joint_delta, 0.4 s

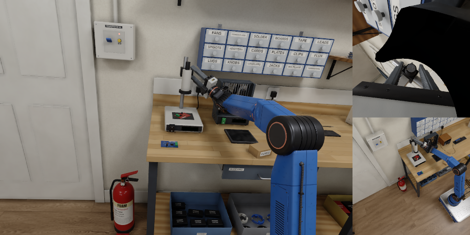R joints 83 16 87 137 52 -65, 526 -934 277, 62 -66 41, 0 -53 -85, 54. Camera 710 260 508, -9 -91 -40, -99 6 8

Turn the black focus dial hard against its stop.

R500500500500500500466
